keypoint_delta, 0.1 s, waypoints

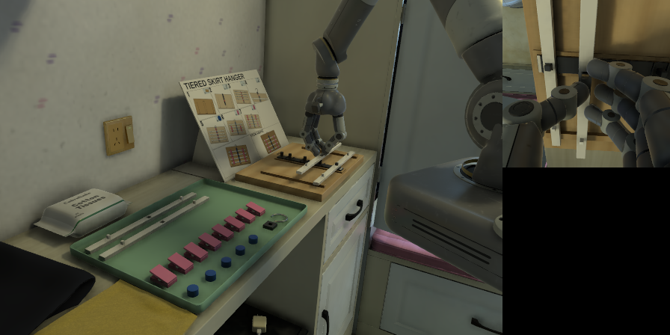R 223 340 1115, 2 100 0, -86 2 51, 5, tips 0 -9 174, 30 9 176, 0 20 178, -30 9 176. Base. Camera 418, 1 34 94, 100 -2 0

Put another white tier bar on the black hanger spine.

R499502500495500503504500497t500506497i500495498m500501500r500495498 B500500500
